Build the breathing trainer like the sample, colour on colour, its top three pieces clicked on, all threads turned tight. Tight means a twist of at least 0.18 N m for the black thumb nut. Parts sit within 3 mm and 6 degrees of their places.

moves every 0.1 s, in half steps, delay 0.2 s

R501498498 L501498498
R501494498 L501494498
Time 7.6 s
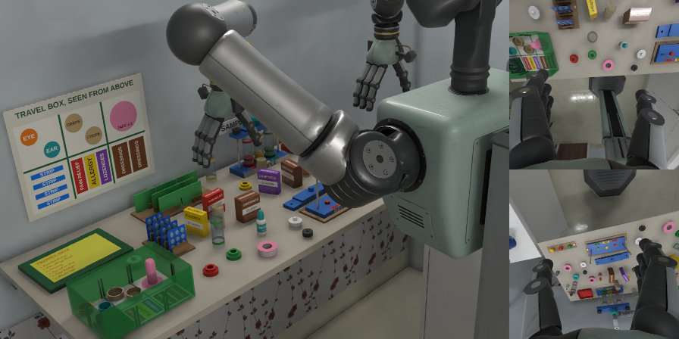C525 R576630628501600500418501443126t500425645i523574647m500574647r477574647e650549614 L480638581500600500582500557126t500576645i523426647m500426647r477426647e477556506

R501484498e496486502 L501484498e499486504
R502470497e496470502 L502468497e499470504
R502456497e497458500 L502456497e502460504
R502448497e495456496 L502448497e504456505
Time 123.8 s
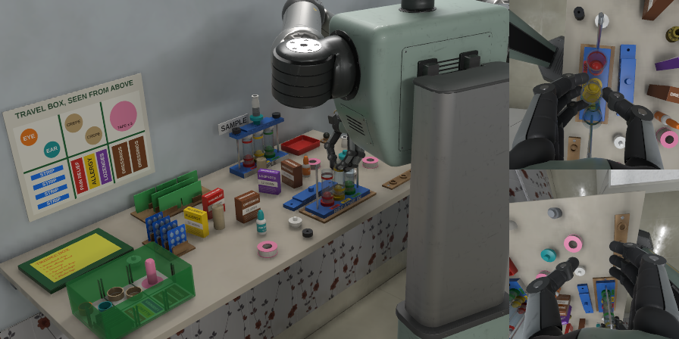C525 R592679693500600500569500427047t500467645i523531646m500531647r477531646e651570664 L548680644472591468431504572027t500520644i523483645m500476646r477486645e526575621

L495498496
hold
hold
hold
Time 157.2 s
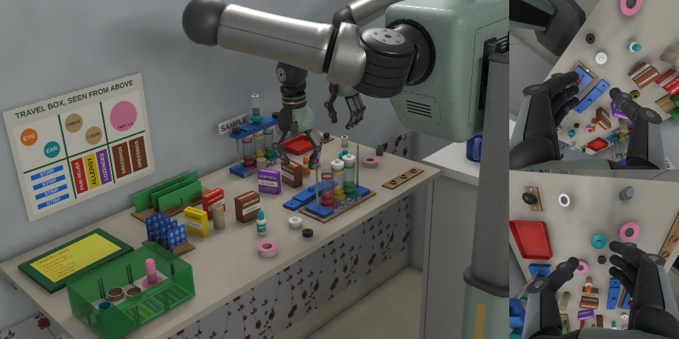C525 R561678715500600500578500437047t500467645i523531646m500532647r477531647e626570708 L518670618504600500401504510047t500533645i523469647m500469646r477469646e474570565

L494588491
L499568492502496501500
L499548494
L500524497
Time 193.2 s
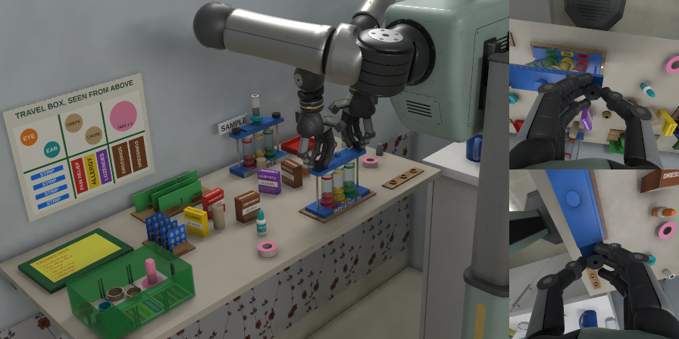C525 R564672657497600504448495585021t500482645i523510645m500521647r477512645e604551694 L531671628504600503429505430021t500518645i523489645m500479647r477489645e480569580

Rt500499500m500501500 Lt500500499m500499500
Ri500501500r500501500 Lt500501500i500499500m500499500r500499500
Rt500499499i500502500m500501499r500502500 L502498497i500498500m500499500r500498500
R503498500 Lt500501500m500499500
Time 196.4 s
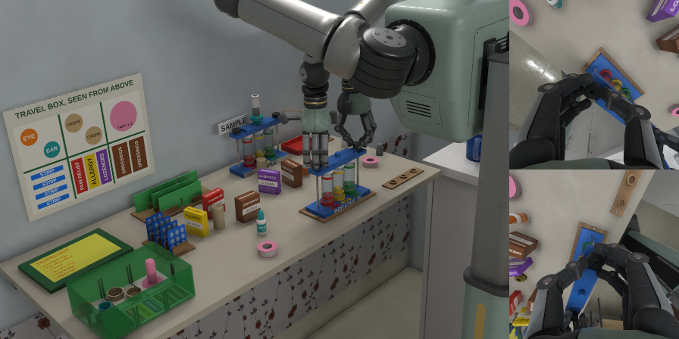C525 R563672658506600496581493442022t500483644i523509644m500522647r477509644e609565702 L532670630497600494537507593021t500517644i523489644m500478647r477489644e493553593

R504498501500616500500t500502499i500503501m500492498r500503501 L502498494500616500500t500496499i500497501
R506498499500614500500t500501500i500503501r500503501e525518513 L502498494502614501500t500497499m500507498r500498501
R507498498500614500500i500503501m500493498r500503501 L503498492501614498500t500497499
R505498496500614500500t500501500 L502498494501614498500
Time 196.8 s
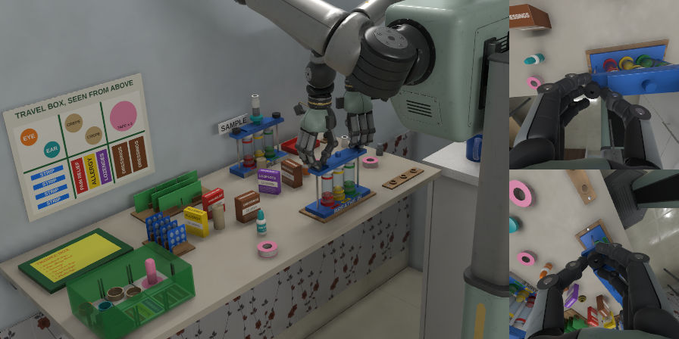C525 R563672658500600493496493400023t500482645i523512646m500522648r477512646e615570705 L532670629493600499598508520022t500518645i523486645m500478647r477486645e497548595

R505500496500606500500t500500499e509512504 L501498496500606500500m500508498r500499500e506484492
R504500498500564500500m500494498r500502500 L501498496500566500500
R503498500500524500500i500501500 L502498497
Rt500503499i500499500m500493498r500500499 Lt500495499m500509498
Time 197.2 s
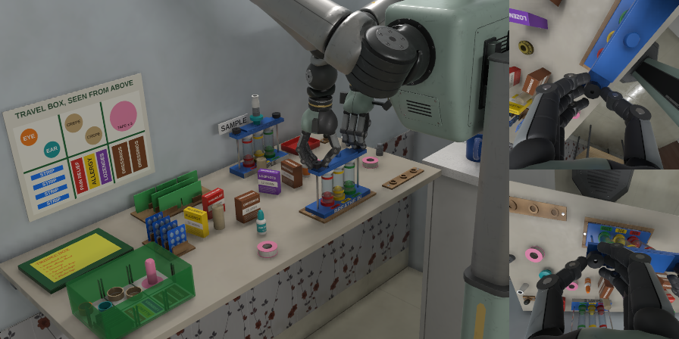C525 R564672658495600495434493425023t500481645i523514646m500522648r477514646e618572707 L532670628494600503589507454022t500518645i523486645m500478647r477485646e498544593

Rt500507498i500498499m500491497r500497499 Lt500495498r500501499
Ri500497499m500492498 Lt500496499m500507498r500501500
Rt500502500i500499500m500497500r500500501 Lt500499499m500502499
R501496498t500498500i500502501m500501500r500502501 L503496500t500501500m500499500r500499501
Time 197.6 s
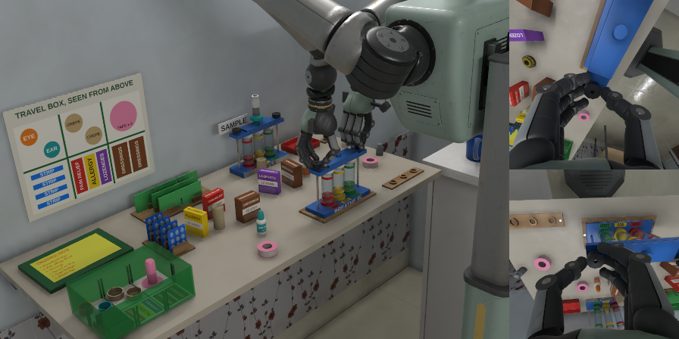C525 R564672658495600495431493428023t500482644i523513646m500522647r477514645e618573707 L532670628494600503586507450022t500518645i523486645m500479647r477486645e497544593

R501492498i500503501r500503501 L501492498i500499500r500498500
R501490498500492500500t500497500i500503500m500501499r500503500 L501490498500492500500t500501500i500498500m500499500r500498500
R500490497500450500500i500503500r500503500 L501492498500452500500t500501500i500498500m500499500r500498500
R498490496500406500500t500496500i500504500m500503500r500504500 L500492500500408500500t500503500i500496500m500497500r500496500e498510506
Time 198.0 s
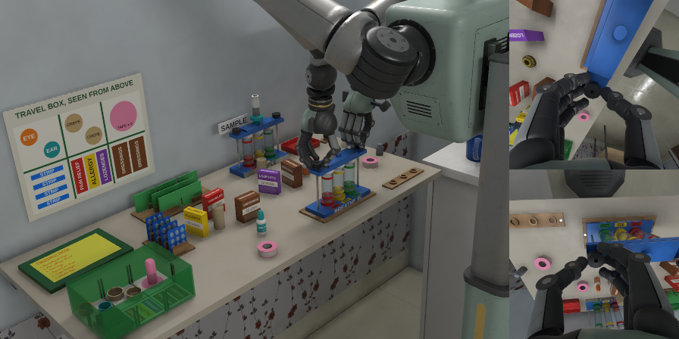C525 R564671658495600495432493427026t500480644i523515646m500524648r477515646e618572707 L532669628494600503588507452025t500519645i523485645m500477648r477484646e497544592

R495494496500386500500t500494500i500508500m500504500r500508500 L500496503500386500500t500507500i500492501m500495500r500492501e497514508
R497498498502382501500t500495500i500508500m500502499 L499498502500382500500m500497499
R498498496502384501500m500500499r500506500e475480487 L500500500500384500500i500494501m500499499r500494500
R498498496500382500500 L498498499500382500500m500501499r500497500
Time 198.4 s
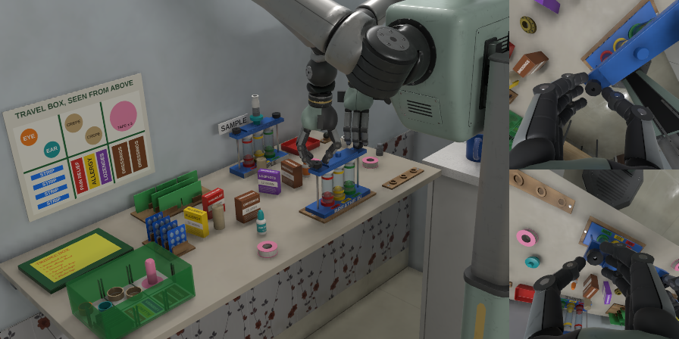C525 R563670658499600493493493401033t500476645i523520646m500527647r477520646e615569705 L532669629493600499598507517031t500523645i523480646m500474648r477479646e496547593

R498500496502384501500m500499500 L498498499500384500500
R499498494502382501500e470476480 L498500499500382500500m500501500e483524490
R501498496503382500500 L498500499499382502500
R501498496500382500500 L500498500500382500500
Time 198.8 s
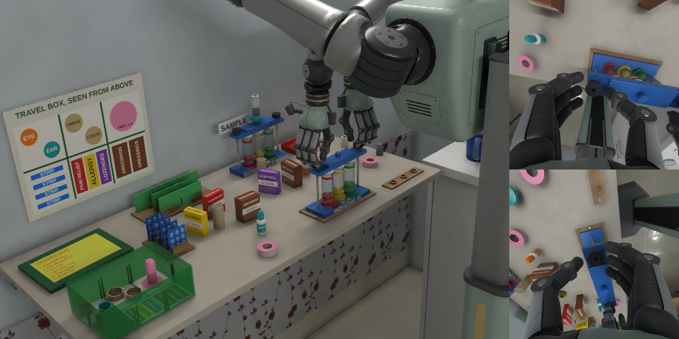C525 R563670658504600495573493432034t500474645i523524646m500526647r477525646e609564702 L532668629497600494549506587034t500526645i523476647m500474646r477476646e492552591

R502498494500384500500e477478481 L500498497500384500500
R502498494502384501500 L500498497498384499500
R504500495502384501500 L500500497498384499500e476522475
R502500497500382500500 L500498497500382500500
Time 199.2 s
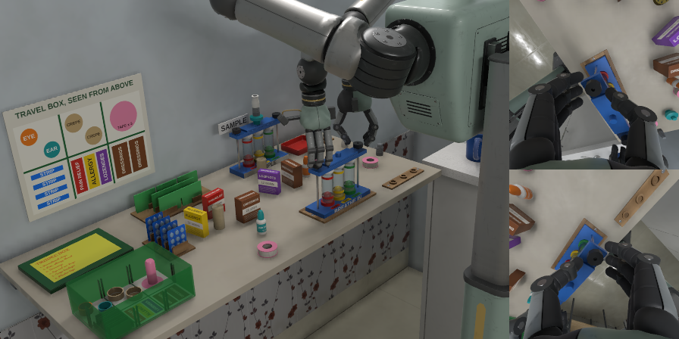C525 R563670657507600501599493514034t500474645i523524646m500525647r477525646e604558698 L531668629502600494463507593034t500526645i523476647m500475647r477476646e487558587

R504498498500384500500e491478486 L501498496499384502500
R505498496500384500500 L501498496500384500500
R504498498502384501500 L504500495500384500500e482520477
R504498498502384501500 L502500497500384500500
